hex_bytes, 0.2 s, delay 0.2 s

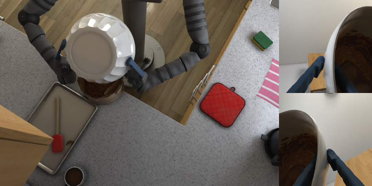R -291 895 447, 26 -94 21, -97 -24 11, 5. L -45 896 375, -22 -97 10, -89 24 38, 6. Camera 2120, 0 97 26, 100 0 0

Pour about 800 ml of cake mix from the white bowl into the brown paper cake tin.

8207FE7FC80D82E7EFFFE81380D7F7806833821FFC
